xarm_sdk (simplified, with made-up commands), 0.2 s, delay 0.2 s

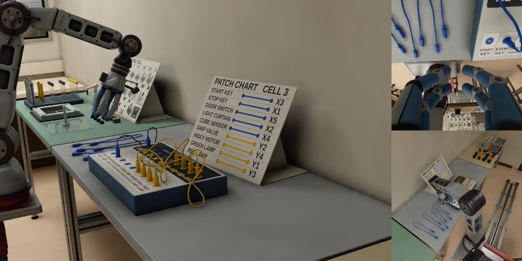R 651 -130 171, -49 -2 -87, 0 -100 3, 18, tips 18 -17 147, 18 17 146, -18 17 147, -18 -17 147. Base. Camera 219 -1824 510, 41 88 -23, 90 -43 -6
arm.set_servo_cartesian([651.5, -130.4, 170.7, 178.2, 29.6, -1.2])
arm.set_gripper_position(120)
arm.move_thumb(18.4, -16.8, 146.7)
arm.move_index(18.4, 17.0, 146.4)
arm.move_middle(-18.4, 16.7, 146.6)
arm.move_ring(-18.4, -16.8, 146.7)
base.move(0.0, 0.0, 0.0)

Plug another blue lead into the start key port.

arm.set_servo_cartesian([660.8, -103.9, 122.5, 178.5, 46.9, -1.0])
arm.set_gripper_position(119)
arm.move_thumb(18.5, -17.5, 146.6)
arm.move_index(18.4, 16.7, 146.3)
arm.move_middle(-18.4, 17.0, 146.7)
arm.move_ring(-18.4, -17.0, 146.9)
